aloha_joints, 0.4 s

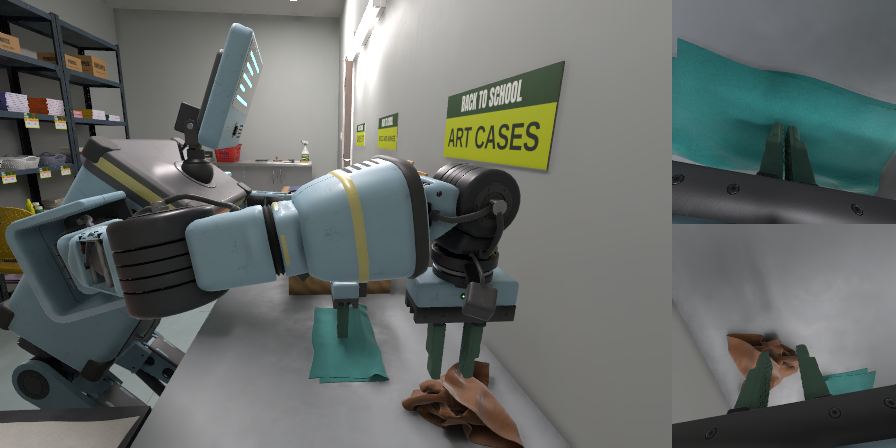R joints 144 46 -99 61 102 -99 -81, 627 -414 133, 0 5 -100, -100 -10 -1, 29. L joints 126 -13 -86 66 89 -92 85, 494 -151 22, 0 -2 -100, -11 99 -2, 4. Torso joints 272. Base. Camera 495 -791 398, -3 97 -23, 100 3 2
[2.195, -0.224, -1.506, 1.152, 1.554, -1.608, 1.484, 0.04, 2.508, 0.805, -1.725, 1.065, 1.772, -1.733, -1.406, 0.26, 0.272, 0.000, 0.000, 0.000]

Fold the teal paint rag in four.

[2.195, -0.224, -1.506, 1.152, 1.554, -1.608, 1.483, 0.33, 2.508, 0.805, -1.725, 1.065, 1.772, -1.733, -1.406, 0.26, 0.272, 0.000, 0.000, 0.000]
